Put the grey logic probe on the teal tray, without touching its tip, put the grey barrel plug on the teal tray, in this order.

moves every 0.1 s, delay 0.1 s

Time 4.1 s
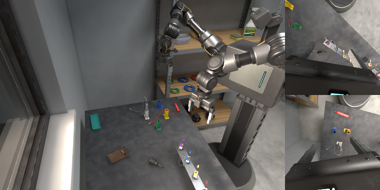C536 R536668553500600500562500422110e562579607 L572672442500600500562500422110e634576432

hold
B504500500
B515500500
B530500500
B543500500
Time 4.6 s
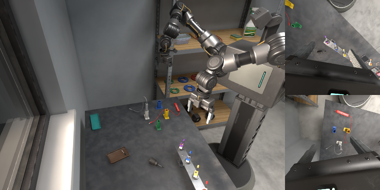C536 R534668552499600499562500422110e560579605 L570671440500600500562500422110e632576430

B552500500
B557500500
B559500500
B555500500
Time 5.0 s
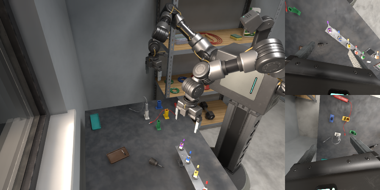C536 R514669536500600500562500422110e543579592 L550672424500600500562500422110e615576417

R502499501 B547500500
B537500500
B524500500
B510500501
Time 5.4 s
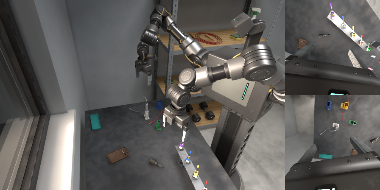C536 R499669524500600500562500422110e527579579 L535672412500600500562500422110e599576404

B501500507
B499500519
L503498500 B499500533
R499500496 L500501496 B500500545
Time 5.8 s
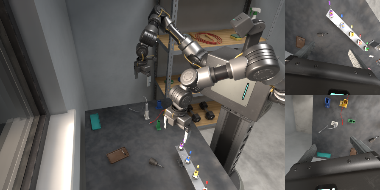C536 R498668520500600499565500424110e523579575 L539671409500600500565500424110e599576401

B500500555
R499500497 L500501497 B500500563
B500500570
B500500574
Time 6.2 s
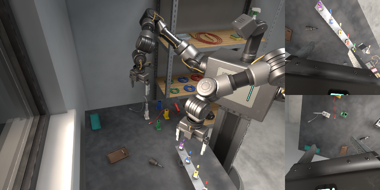C536 R494669493500600500577500437110e511579554 L554672391500600500577500437110e614576395

R502499499 B500500575
B500500576
B500500572
L501500500 B500500567
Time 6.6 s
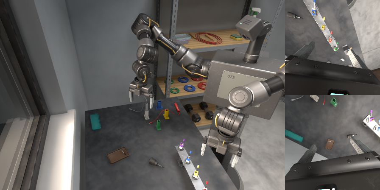C536 R498669459500600500590500456110e500579523 L578672374500600500590500456110e636576391

B500500561
B500500552
R500500501 B500500540
L499500501 B500500529
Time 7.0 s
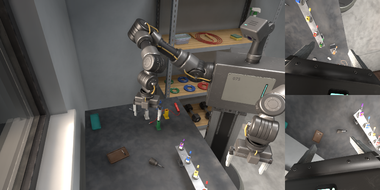C536 R506668435500600500596500472110e496579496 L600672365500600500596500472110e654576392

R499500502 L498500501 B500500516
R498500503
hold
L499499501
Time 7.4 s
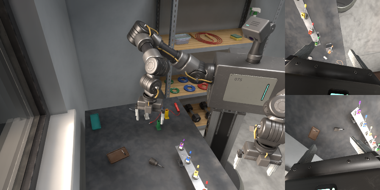C536 R508668430500600500597500476110e496579488 L605672363500600500597500476110e660576393

hold
hold
hold
hold
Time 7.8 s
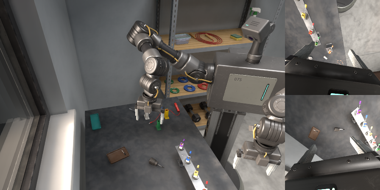C536 R507668430500600500597500476110e496579489 L604672363500600500597500476110e659576393

hold
R500501500 L500501500
R500507500e500507500 L500507500e500507500
R501515500e500516500 L500515500e500516500
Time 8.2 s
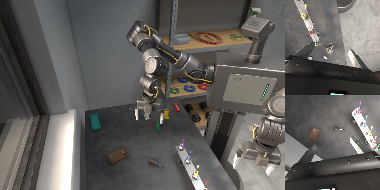C536 R507669430500600500597500476110e496580489 L604672363500600500597500476110e659576393

R500523500e500523500 L500523500e500522500
R500527500e499525499 L500527500e500525499
R500528500e498525499 L500528500e499525498
R500523500e499522500 L500523500e500522499
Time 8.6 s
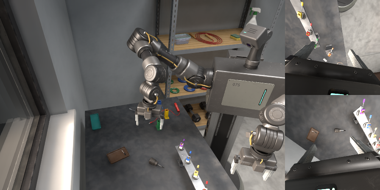C536 R507680430500600500597500476110e495590488 L604684363500600500597500476110e659587392

R501520500e500520500 L501520500e500520500
R501518500e501520500 L501519500e501520500
R501519500e501520501 L501519500e501520501
R500516500e502519502 L500516500e501519502
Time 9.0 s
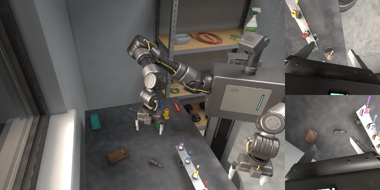C536 R508688430500600500597500476110e495597488 L604691363500600500597500476110e659594392

Re502512502 L500508500e501511502
R500501500
hold
hold
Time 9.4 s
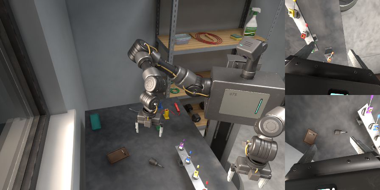C536 R507691430500600500597500476110e496602489 L604694363500600500597500476110e659599393

hold
L500501500
R499501502499499500460
R498501508498495500460
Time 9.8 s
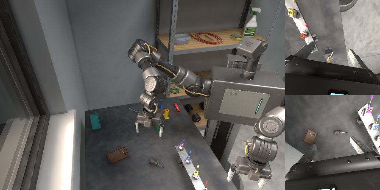C536 R507691430500600500597500476110e496602489 L604694363500600500597500476110e659599393

R495501516496490501460
R492503525492484501500e492521545
R490504531490480501460e496523557
R491504532490479500464e502521559
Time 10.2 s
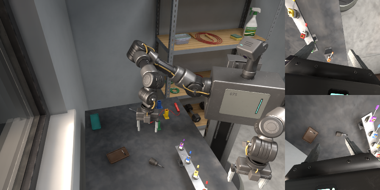C536 R505692438500600491600499493073e493607500 L604694363500600500597500476110e659599393

R492503531491480500500e510514557
R492503533491479499500e519508559
R491503536490477498500e525508560
R491504539490476497500
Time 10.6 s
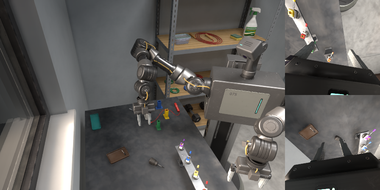C536 R501693451506597478597500524044e497614525 L604694363500600500597500476110e659599393

R491505540489475496500
R491505540490475494500
R492504540491475493500
R492503540492475493500
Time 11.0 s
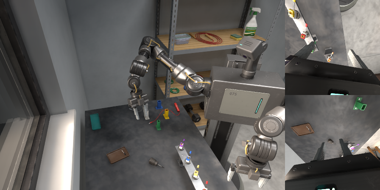C536 R497695468523592468582499557044e508618546 L604694364500600500597500476110e659599393

R492504541492475493500
R492504542492475492500
R492504542493475490500
R492503543495475490500
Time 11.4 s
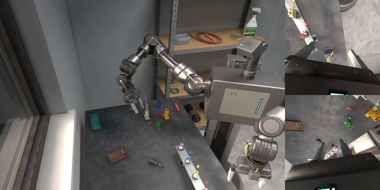C536 R494697485544584469557500582044e512616548 L604694363500600500597500476110e659599393

R492503542496475490500
R493504541496475489500
R494505541497475489500e467495432
R498512537498475489500e467508433
